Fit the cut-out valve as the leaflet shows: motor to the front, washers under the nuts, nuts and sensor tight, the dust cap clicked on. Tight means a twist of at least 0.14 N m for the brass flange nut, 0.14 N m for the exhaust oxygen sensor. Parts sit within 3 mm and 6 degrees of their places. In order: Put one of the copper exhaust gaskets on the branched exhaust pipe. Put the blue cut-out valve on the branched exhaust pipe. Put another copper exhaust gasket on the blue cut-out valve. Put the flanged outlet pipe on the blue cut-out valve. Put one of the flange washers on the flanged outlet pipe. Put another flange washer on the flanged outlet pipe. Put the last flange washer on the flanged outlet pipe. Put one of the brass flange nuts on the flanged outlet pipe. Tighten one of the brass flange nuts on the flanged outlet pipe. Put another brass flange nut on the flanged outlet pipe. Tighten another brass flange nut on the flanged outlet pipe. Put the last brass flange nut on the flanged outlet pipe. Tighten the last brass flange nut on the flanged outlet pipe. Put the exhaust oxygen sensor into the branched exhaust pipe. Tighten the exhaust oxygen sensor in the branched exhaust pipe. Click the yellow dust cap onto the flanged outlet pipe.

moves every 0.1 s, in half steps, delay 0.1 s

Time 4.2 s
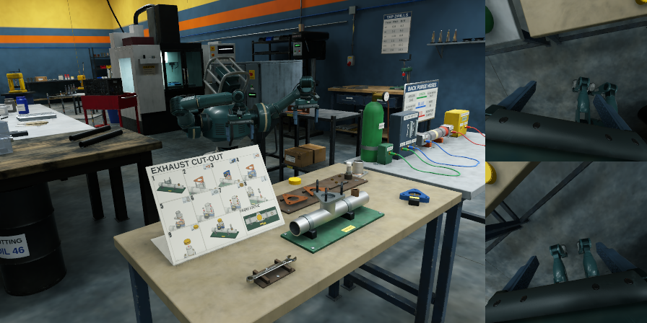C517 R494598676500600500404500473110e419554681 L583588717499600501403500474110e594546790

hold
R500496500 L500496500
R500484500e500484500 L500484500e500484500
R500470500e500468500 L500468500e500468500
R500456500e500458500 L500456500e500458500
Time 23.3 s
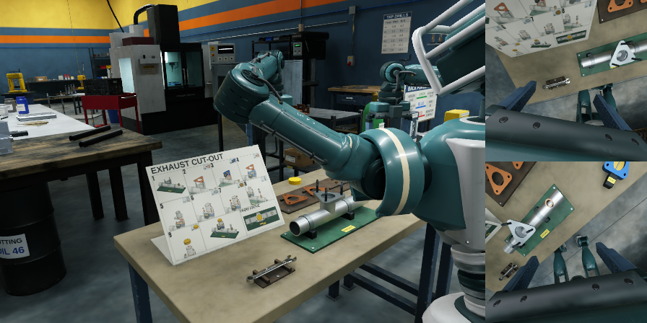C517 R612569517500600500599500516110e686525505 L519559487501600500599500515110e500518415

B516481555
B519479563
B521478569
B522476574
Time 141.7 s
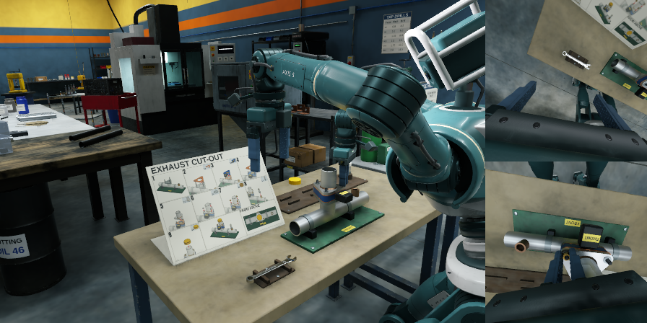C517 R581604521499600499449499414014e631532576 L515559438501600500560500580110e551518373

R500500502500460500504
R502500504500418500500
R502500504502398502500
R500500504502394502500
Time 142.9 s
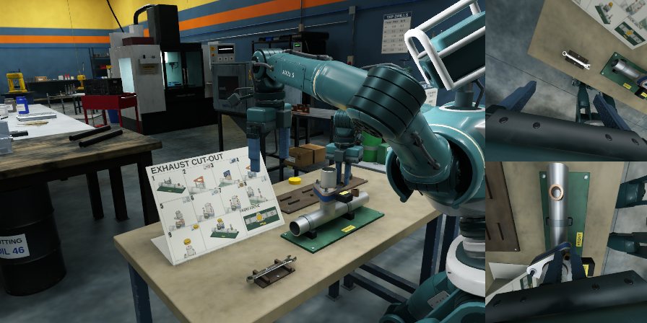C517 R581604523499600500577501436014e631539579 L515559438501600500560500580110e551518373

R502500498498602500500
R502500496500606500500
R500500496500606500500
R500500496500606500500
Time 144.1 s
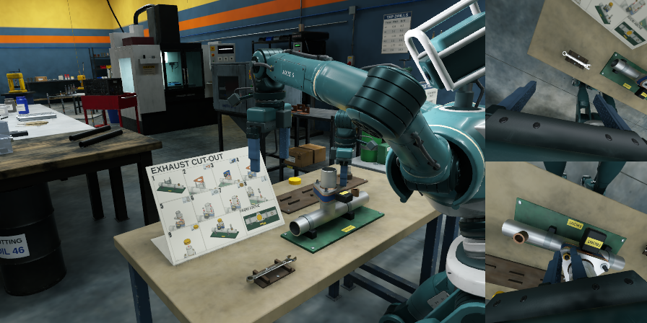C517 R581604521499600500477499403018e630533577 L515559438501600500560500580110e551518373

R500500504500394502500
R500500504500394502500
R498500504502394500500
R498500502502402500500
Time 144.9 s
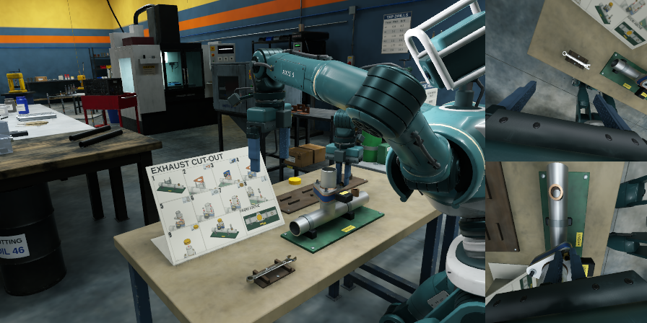C517 R581604523499600500577500436015e631539579 L515559438501600500560500580110e551517373

R502500496500602500500
R500500496498606500500e500480492
R500500496498606500500
R500500496500606500500
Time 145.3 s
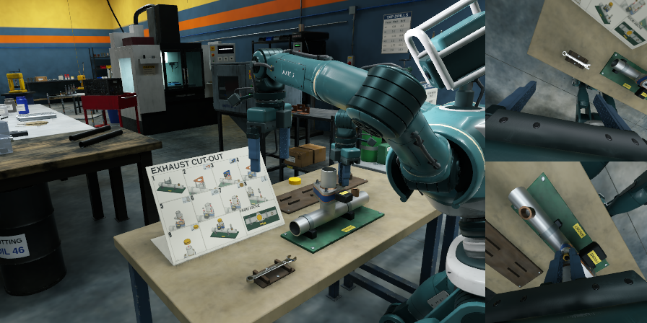C517 R581604522499600499513500401014e631536578 L515559438501600500560500580110e551518373

R498500496500606500500
R498500498500600500500
R498498500500564500500e500484492
R498498502500516500510
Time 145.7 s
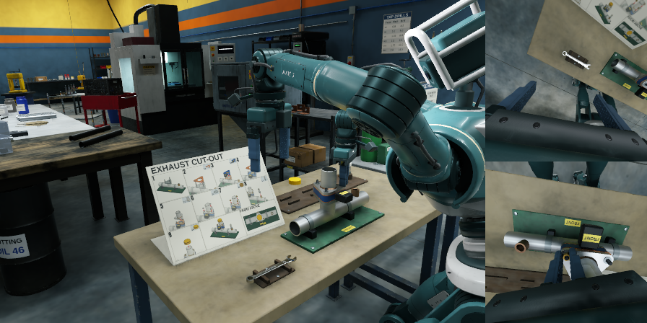C517 R581604521499600500444499417014e630532576 L515559438501600500560500580110e551518373

R500498502500460500504
R500500504500416500500
R502502504500396500500
R500500504500394500500e502514508
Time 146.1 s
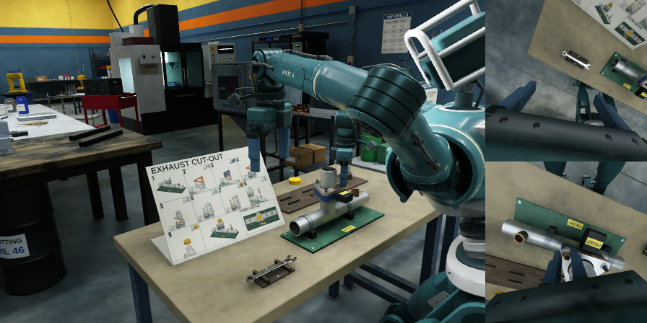C517 R581604521499600499468499405018e631533577 L515559438501600500560500580110e551518373

R500500504502394500500
R498500504502394502500
R498500504500394502500
R498500504500402500500
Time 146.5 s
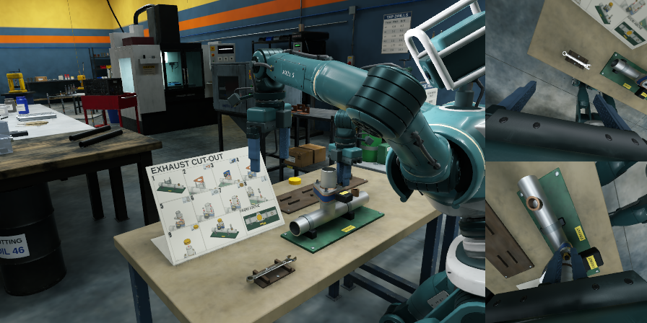C517 R581604522499600500553501415018e631537578 L515559438501600500560500580110e551517373

R498500502500438500500
R498500500500476500500
hold
hold
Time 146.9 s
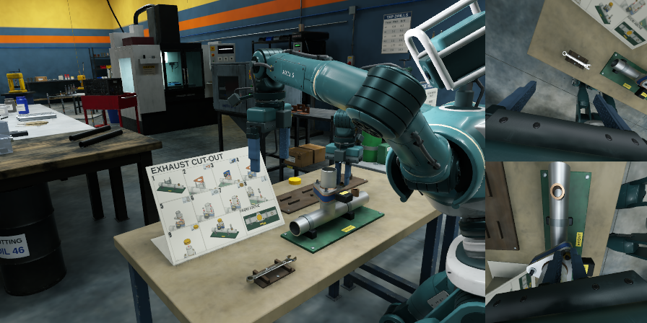C517 R580604523499600499581501441018e631540579 L515559438501600500560500580110e551518373

R502500498500544500492e500484494
R504500496500588500500
R504500496500606500500
R502500496498606500500
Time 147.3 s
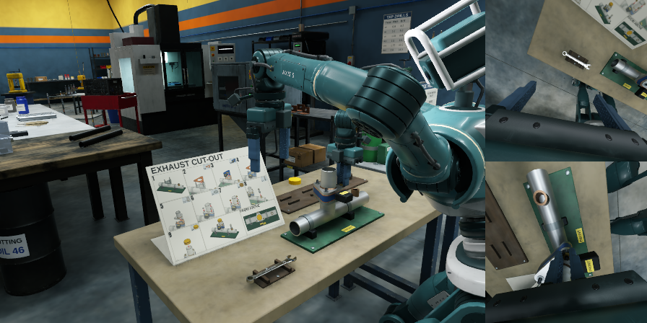C517 R581604522498600500550501413013e631537578 L515559438501600500560500580110e551518373

R500500496498606498500
R500498496498606498500e500478492
R500498496500606500500
R498498498500600500500
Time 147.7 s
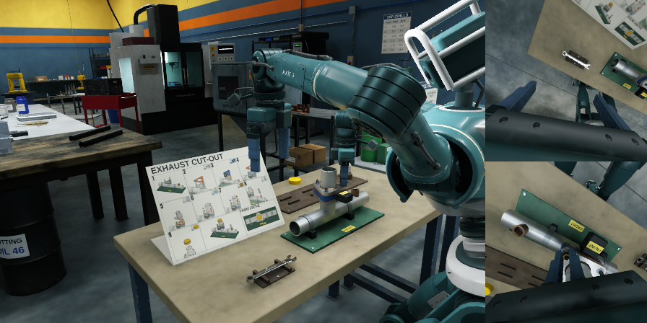C517 R581604521499600499484499401013e631534577 L515559438501600500560500580110e551518373

R498498498500562500500
R500498500500516500505
R500498502500460500500
R502500504500418500500
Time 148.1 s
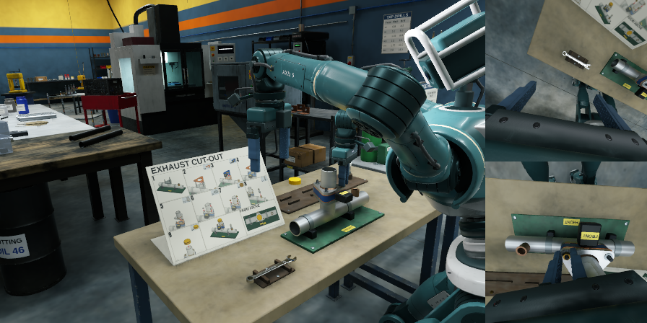C517 R581604521499600500445499417018e630532576 L515559438501600500560500580110e551518373

R502502504500398500500e502516508
R500502504502394500500
R498500504502394502500
R498500504500394500500
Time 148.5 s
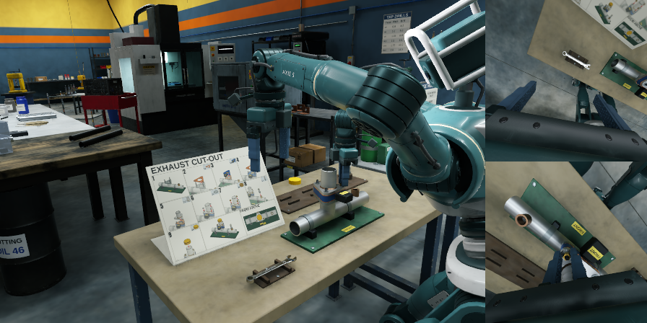C517 R581604522499600500516500401018e631535577 L515559438501600500560500580110e551517373

R500500504500394500500
R498500504500400500500e502508504
R498500502500438500500
R500500500500484500493
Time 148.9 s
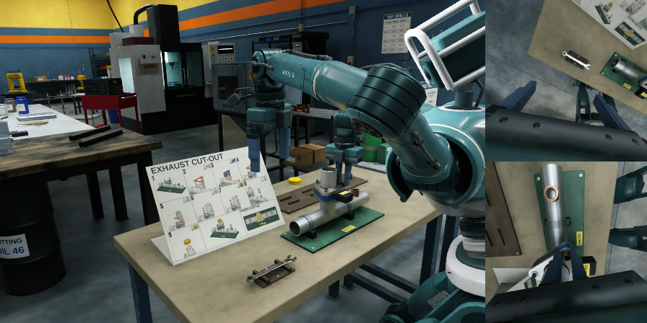C517 R581604523499600499574500433018e631539579 L515559438501600500560500580110e551518373

R502500498500540500500
R502500498500584500500
R502500496500602500500
R500500496500606500500
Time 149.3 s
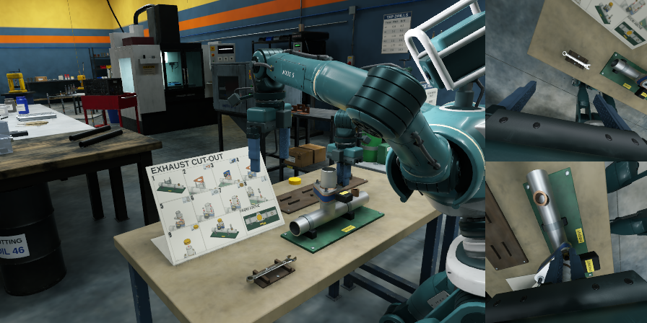C517 R581604522499600500550500413014e631538578 L515559438501600500560500580110e551518373

R500500496500606500500e500480494
R500500496498606500500
R498500496498606500500
R498500498500600498500e498480490
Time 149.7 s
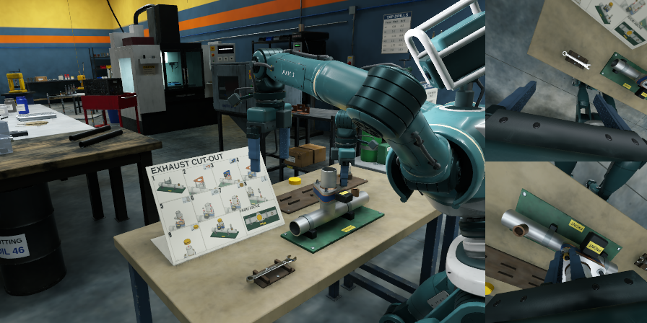C517 R581604521499600499474499403014e631534577 L515559438501600500560500580110e551518373

R498500498500562500500
R500500500500524500500
hold
hold
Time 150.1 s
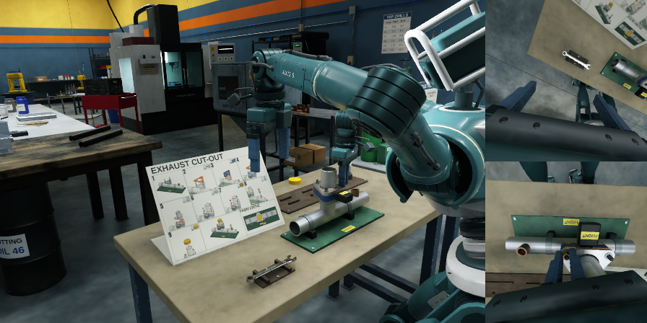C517 R581604521499600500440499420014e630532576 L515559438501600500560500580110e551518373

R502500502500456500510
R502500504500412500504
R500500504502394500500
R500500504502394502500e500514506
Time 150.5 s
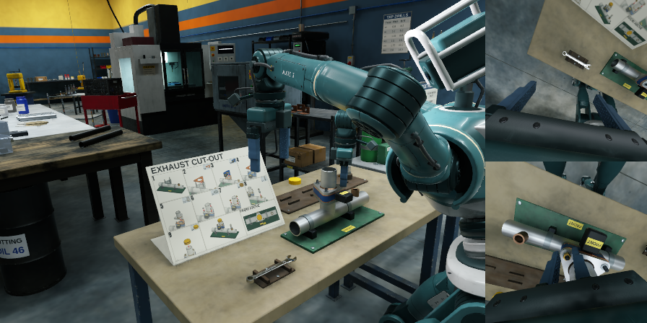C517 R581604522499600499477499403019e631534577 L515559438501600500560500580110e551518373

R500500504500394500500
R498500504500394500500
R498500504500394500500
R498500504500400502500e502512504
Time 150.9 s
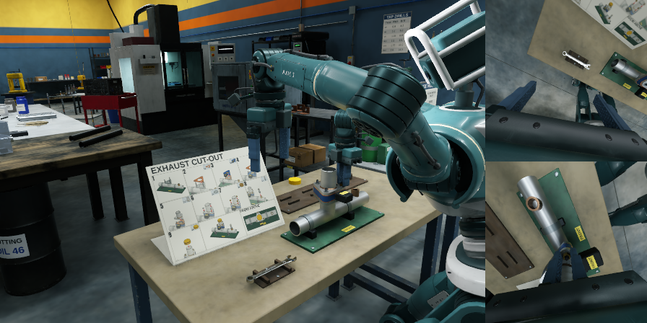C517 R581604522499600500553500415018e631538578 L515559438501600500560500580110e551518373

R498500502500438502500
R500500500500480500489
R500500498500514500500
R500500498500534500500
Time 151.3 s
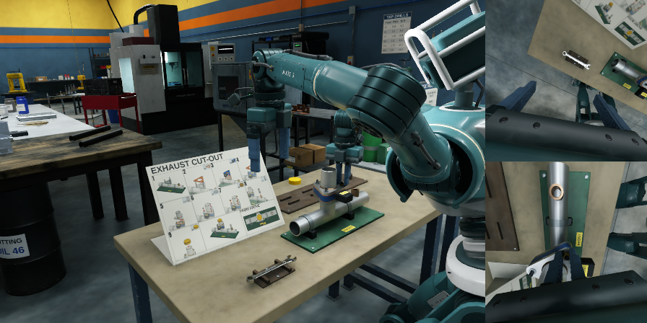C517 R581604523499600499580501440014e631539579 L515559438501600500560500580110e551518373

R500500498500542500500
R500500498500542500500
R500500498500542500500
R500500498500542500500
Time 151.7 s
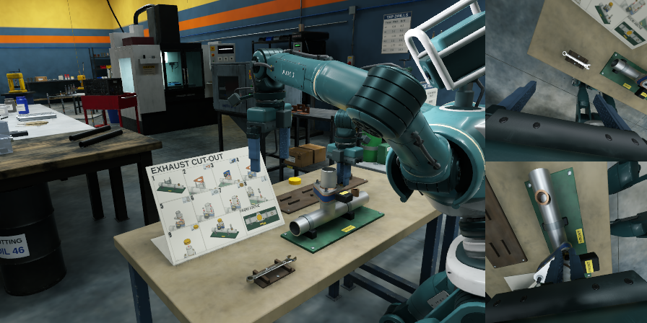C517 R581604522499600500558500418013e631538579 L515559438501600500560500580110e551518373

R500500498500532500500
R500500500500522500500
R500500500500516500500
R500500500500516500500
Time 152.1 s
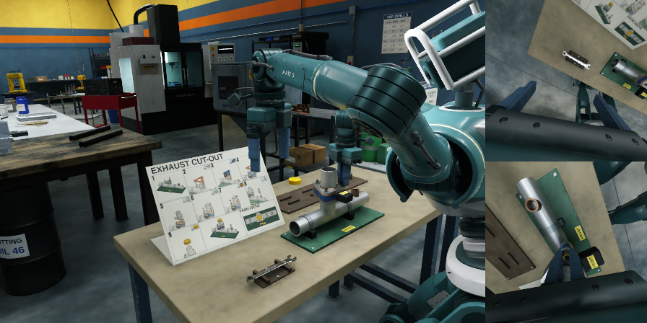C517 R581604522499600500541500409013e631538578 L515559438501600500560500580110e551518373

R500500500500516500500
R500500500500516500500e500492496
R500500500500514500500
R500500500500516500500
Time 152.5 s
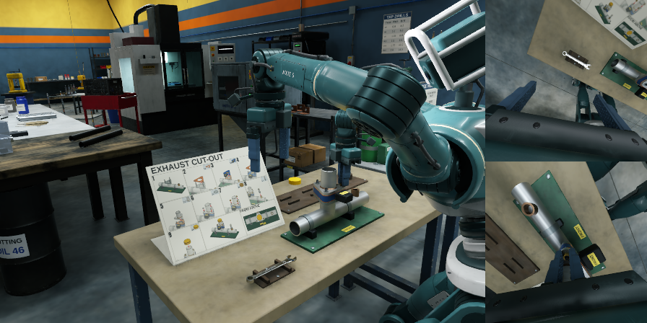C517 R581604522499600500530500405013e631537578 L515559438501600500560500580110e551518373

R500500500500516500500
R500500500500496500500
hold
hold
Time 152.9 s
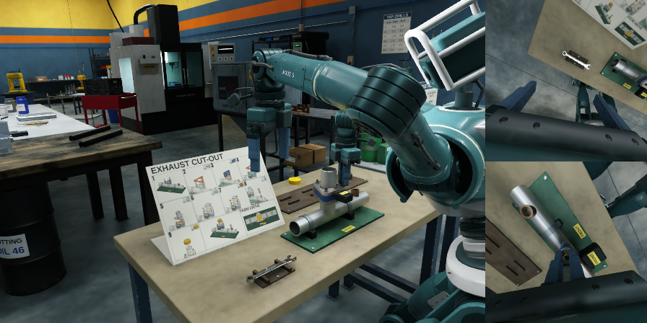C517 R581604522499600500528500404013e631536578 L515559438501600500560500580110e551518373

hold
hold
R500500500500512500500
R500500500500522500500
R500500500500518500500
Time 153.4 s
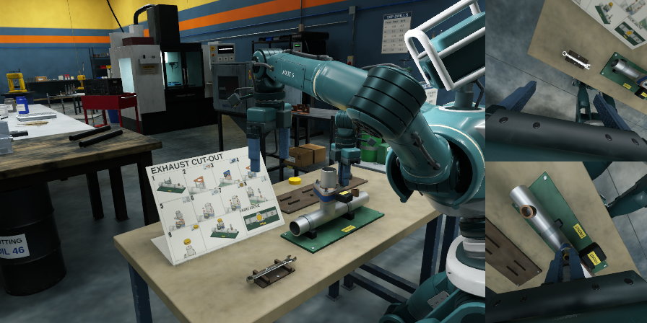C517 R581604522499600500526500403013e631536578 L515559438501600500560500580110e551518373

hold
hold
R500500502500502500510
R500500502500502500505
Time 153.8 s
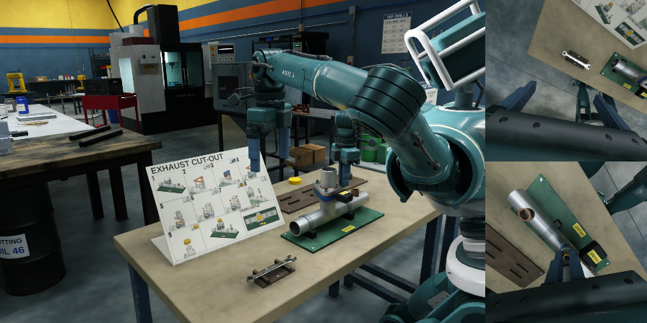C517 R581604522499600500519500402013e631536578 L515559438501600500560500580110e551518373

hold
hold
hold
hold
R500482502
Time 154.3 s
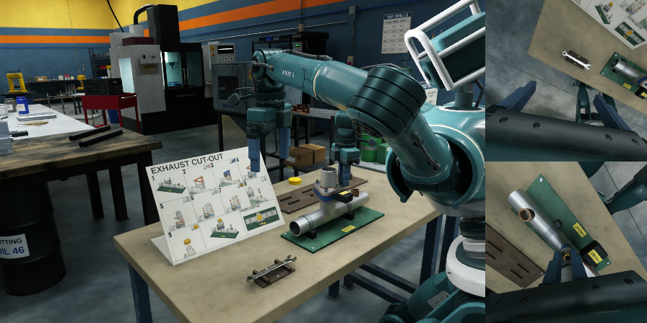C517 R581604522499600500518500402018e631536578 L515559438501600500560500580110e551518373

R502466510500500500504
R507466540
R510476572
R515488598500502500500
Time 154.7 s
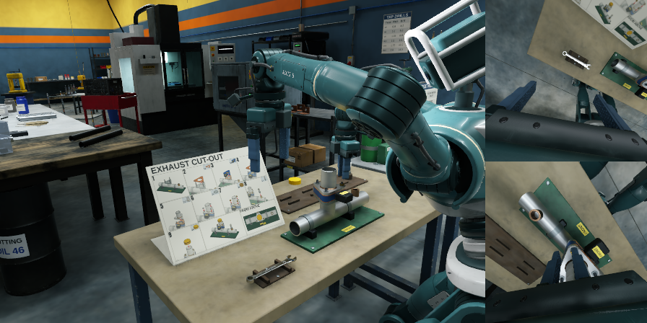C517 R582598528498600500518500402022e635535579 L515559438501600500560499580110e551518373

R517498608
R519506609e575518524
R519510611e569518518
R517514610500502498500e560520514
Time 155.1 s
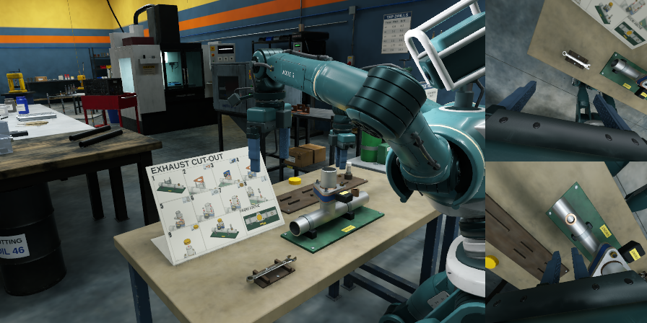C517 R586598551498600500518500402022e651538586 L515559438501600500560499580110e551518373

R517518610
R517520610
R517522610
R517524610502502500500
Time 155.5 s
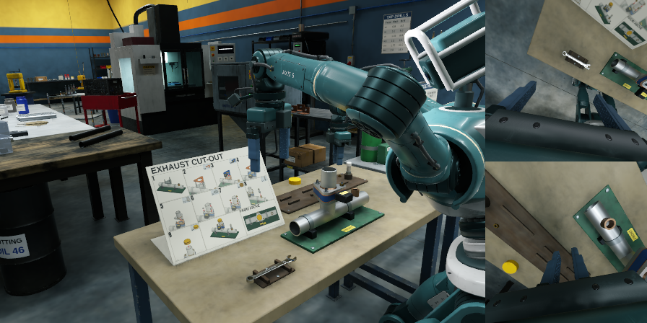C517 R589601574499600499517499401022e663543588 L515559438501600500560499580110e551518373

R517526608
R517532606
R517534606e506512502
R517538606500502500500
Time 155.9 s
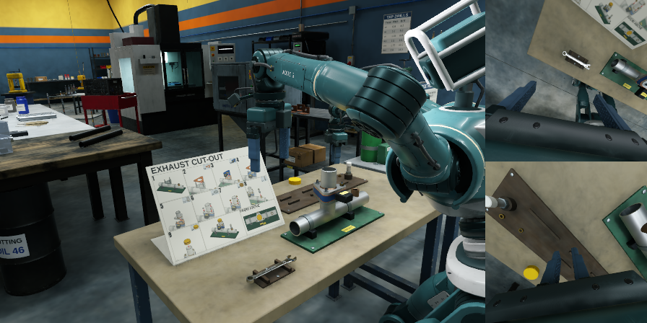C517 R593608598499600499516499401022e668548589 L515559438501600500560500580110e551518373

R515542604
R515552598
R513558592
R510568576502502500500
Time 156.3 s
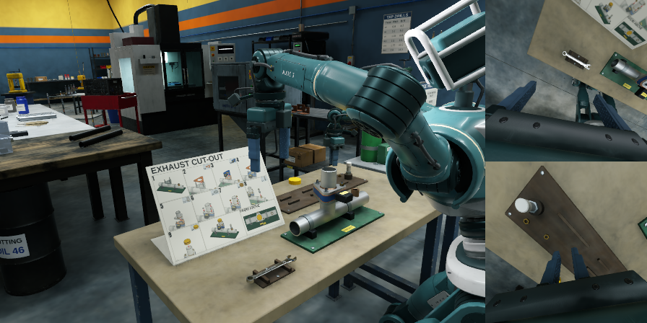C517 R597618620499600499515499401022e666552590 L515559438501600500560500580110e551518373

R506572558
R503560532
R498540512
R498520502
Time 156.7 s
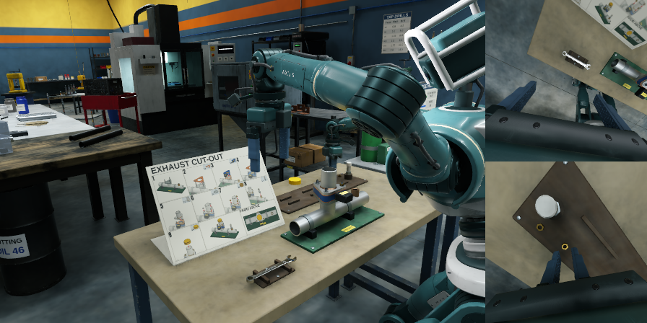C517 R598631630499600499514499401022e660559590 L515559438501600500560500580110e551518373

hold
hold
hold
R498510498
R498522498502498500500
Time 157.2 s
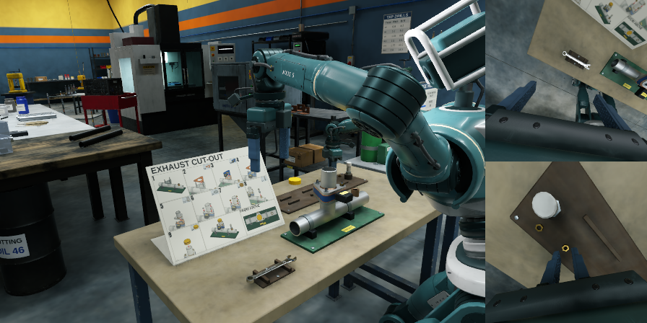C517 R598633630499600500514500401022e659560590 L515559438501600500560500580110e551518373

R498524498
R500520500500498500500
R500516500
R500516500
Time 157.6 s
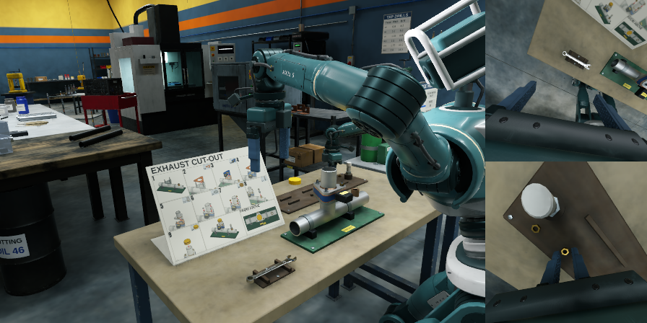C517 R598637630499600500516500401022e658562589 L515559438501600500560500580110e551518373

hold
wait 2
R500504500500500500489
R500502500
hold
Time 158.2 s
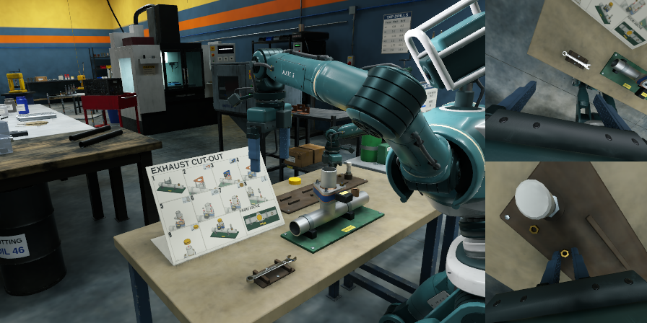C517 R598639630499600500516500401021e658563589 L515559438501600500560500580110e551518373

hold
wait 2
R500492502
R500478500
R498456496500492500500
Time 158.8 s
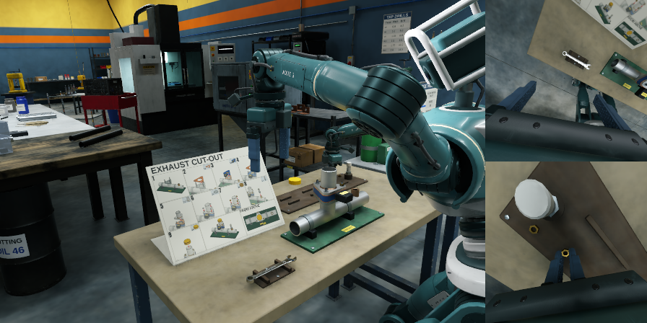C517 R598639630499600500516500401013e658562589 L515559438501600500560500580110e551518373

R498438488500484500500
R491420472500478500500e520456499
R487412456500472500500
R484410444500468500500
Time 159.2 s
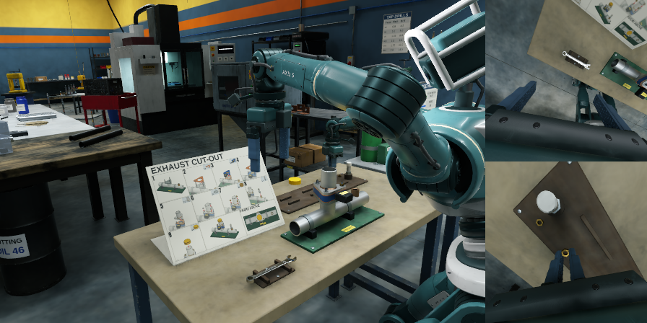C517 R597628628499600500523501403013e661556590 L515559438501600500560500580110e551518373

R484414438498468500500
R482418433498468500500
R480420429498468500500
R478424425500470500500
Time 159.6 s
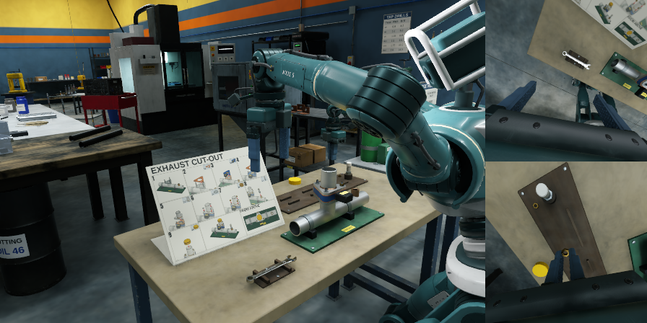C517 R594607614499600500548501412013e666549589 L515559438501600500560500580110e551518373

R478428423500470498500
R478430421500468498500
R475432419498468500500
R475434417498468500500e478466491
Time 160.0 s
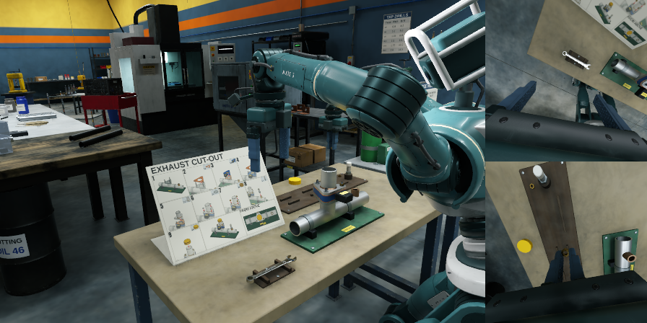C517 R589591598499600501567501426013e664543588 L515559438501600500560500580110e551518373

R475438415498468500500e474462489
R475440413500468500500
R475442411500470500500
R475446409498470500500
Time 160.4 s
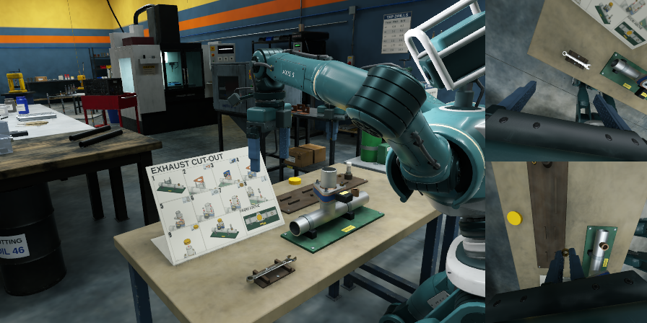C517 R584577579499600500583501444013e659536586 L515559438501600500560500580110e551517373

R475450409498468500500
R473456407500468500500
R473458405500468500500e449464472
R473464401500468500500e447464468
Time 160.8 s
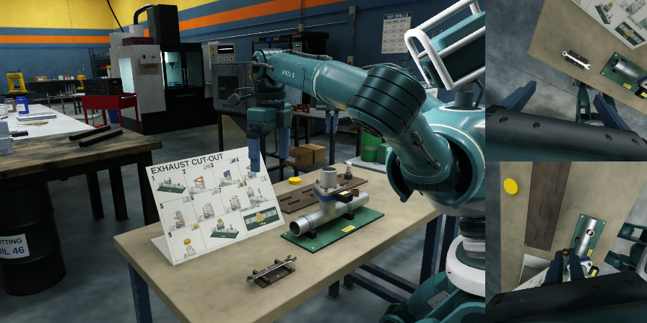C517 R579567559499600500593501464013e649529582 L515559438501600500560500580110e551518373

R471470399500468500500e443470464
R471482397498470500500e441476462
R471492399498470500500
R473508399500468500500
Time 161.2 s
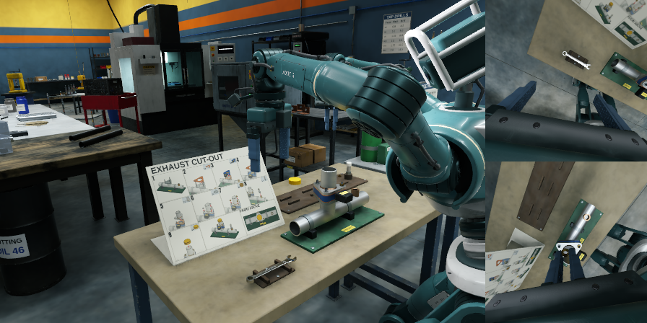C517 R573560538499600500599501487013e637522574 L515560438501600500560500580110e551518373

R473528401500468500500
R475552413498468500500
R480572429498468500500
R486588446500468502500
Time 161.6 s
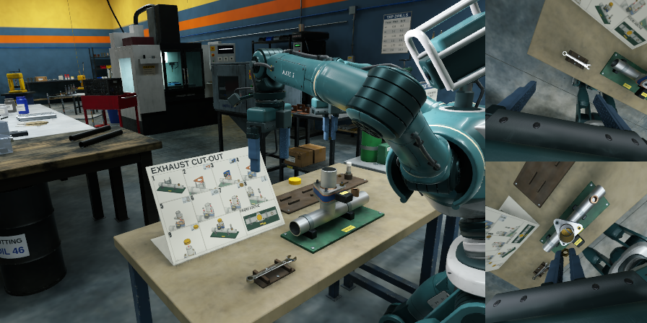C517 R567566517500600500599500511013e623522566 L515559438501600500560500580110e551518373

R491596462500470502500e466538493
R493592478498472500500e476538501
R496578490498478500500
R500556496500486500500
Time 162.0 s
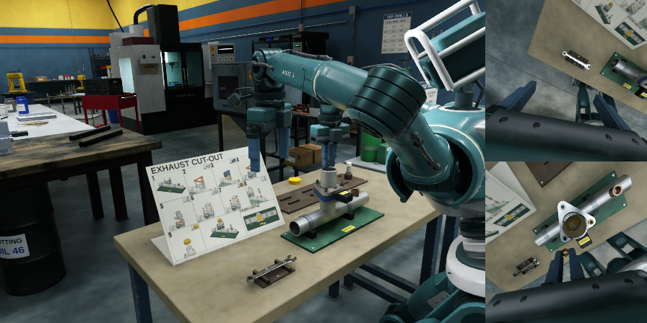C517 R565585508499600500594501533013e615530564 L515559438501600500561500580110e551518373

R500534498500492500500
R500516500
hold
hold
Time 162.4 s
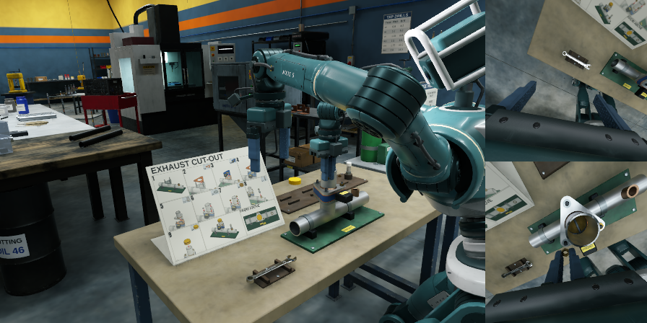C517 R565594507500600500592501540013e614535565 L515559438501600500560500580110e551518373

hold
R500502500
R500506502
R500510502
R500512502
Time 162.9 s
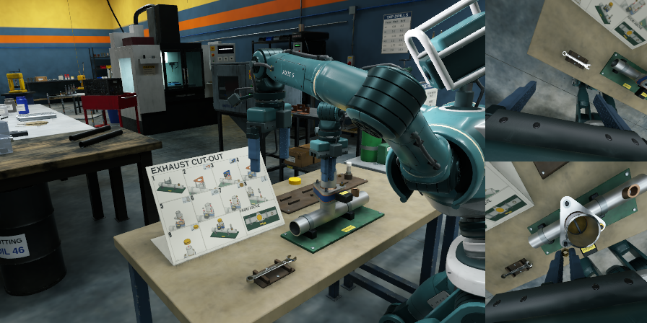C517 R565595508499600500592501540013e614535565 L515559438501600500560500580110e551518373

R500512502
R500510500
R500510500
R500510500
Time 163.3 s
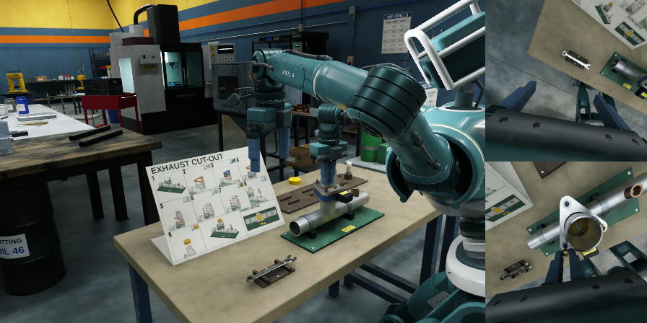C517 R565597508499600499592501540013e614536565 L515559438501600500560500580110e551518373

R500512500
R500512500
R500510500
R500510500
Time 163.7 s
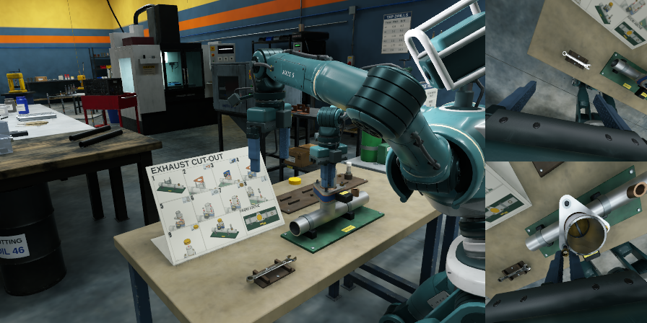C517 R565599508500600500592501540013e613538566 L515559438501600500560500580110e551518373

R500512500
R500512500
R500510500
R500510500
